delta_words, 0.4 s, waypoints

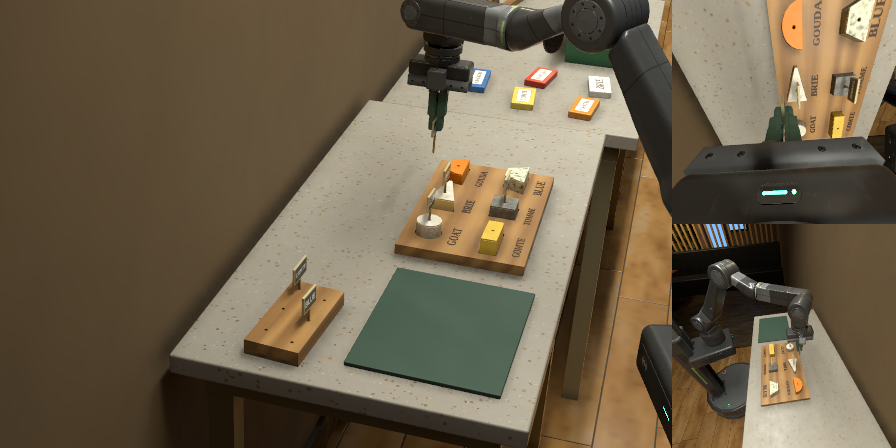R 208 816 1910, -2 100 -5, 95 0 -31, 3. Base. Camera 991, 1 48 88, 100 -3 0

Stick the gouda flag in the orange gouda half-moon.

R right 49 down 17 away 81 tipaway 0 close 3 B500500500
